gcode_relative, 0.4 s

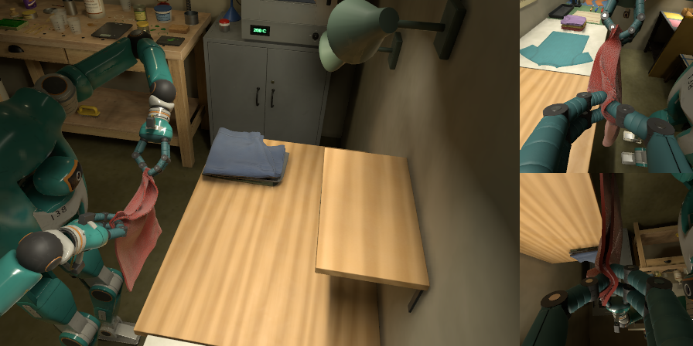R 349 -95 1086, 7 81 -58, -99 10 3, 0, tips 0 -5 142, 12 11 146, -12 9 145. L 354 91 1089, 6 -82 -57, -99 -10 3, 0, tips 0 8 143, 12 -7 145, -12 -6 144. Base. Camera 776 -622 1783, -12 74 -66, 98 19 3

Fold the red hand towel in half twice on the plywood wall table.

T1 G91 G1 X-2.9 Y-0.2 Z2.8 A-0.2 B-0.1 C0.3 S0.0
T2 G91 G1 X-3.6 Y-0.3 Z2.9 A0.0 B-0.3 C-0.5 S0.0
